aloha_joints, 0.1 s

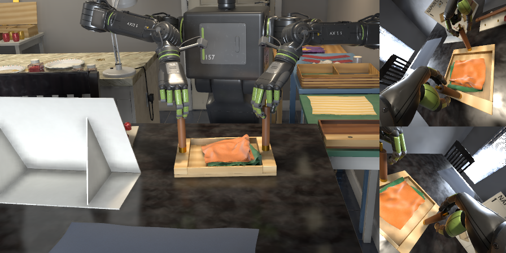R joints 110 31 -105 105 75 -58 56, 511 -38 1063, 0 -1 -100, 90 44 0, 31, tips 15 24 124, 23 70 125, 6 69 125, -10 40 66, -22 39 60. L joints 98 64 -90 119 81 -61 27, 460 196 1057, 0 0 -100, -84 54 0, 31, tips 15 -24 124, 24 -70 125, 7 -70 126, -10 -40 66, -22 -40 58. Torso joints 447. Base. Camera 1694 336 1482, -90 -26 -35, -27 96 -4
[1.707, 1.110, -1.563, 2.083, 1.407, -1.066, 0.467, 0.32, 0.015, -0.024, 0.124, 0.024, -0.070, 0.125, 0.007, -0.070, 0.126, -0.010, -0.040, 0.066, -0.022, -0.040, 0.058, 1.923, 0.535, -1.836, 1.835, 1.304, -1.005, 0.983, 0.32, 0.015, 0.024, 0.124, 0.023, 0.070, 0.125, 0.006, 0.069, 0.125, -0.010, 0.040, 0.066, -0.022, 0.039, 0.060, 0.447, 0.000, 0.000, 0.000]

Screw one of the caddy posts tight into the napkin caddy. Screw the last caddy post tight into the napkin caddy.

[1.724, 1.048, -1.573, 2.163, 1.178, -1.248, 0.978, 0.32, 0.015, -0.024, 0.124, 0.024, -0.070, 0.125, 0.007, -0.070, 0.125, -0.010, -0.040, 0.066, -0.021, -0.040, 0.059, 1.851, 0.593, -1.769, 1.749, 1.543, -0.882, 0.421, 0.32, 0.015, 0.024, 0.124, 0.023, 0.070, 0.125, 0.006, 0.069, 0.125, -0.010, 0.040, 0.066, -0.021, 0.039, 0.059, 0.447, 0.000, 0.000, 0.000]
